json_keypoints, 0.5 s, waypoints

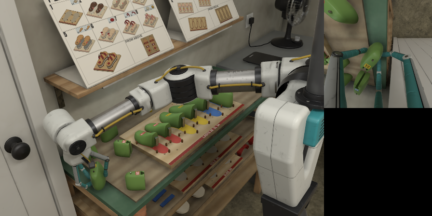R 579 219 31, 12 -26 -96, 54 82 -16, 37, tips 0 -43 199, 13 11 198, -11 10 198. Base. Camera -147 606 785, 59 -61 -53, -74 -67 -5
{"arm": {"points": [564.8, 250.6, 145.7, 563.6, 195.7, 35.3, 594.3, 242.4, 26.2], "thumb": [0.0, -42.7, 198.9], "index": [12.9, 10.6, 198.1], "middle": [-10.6, 10.3, 197.5]}, "base": [0.0, 0.0, 0.000]}

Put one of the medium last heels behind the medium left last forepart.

{"arm": {"points": [564.7, 250.1, 171.5, 567.2, 200.9, 60.1, 590.1, 235.7, 53.3], "thumb": [0.0, -24.2, 195.9], "index": [3.0, -9.5, 192.1], "middle": [-8.8, -2.8, 194.6]}, "base": [0.0, 0.1, 0.000]}
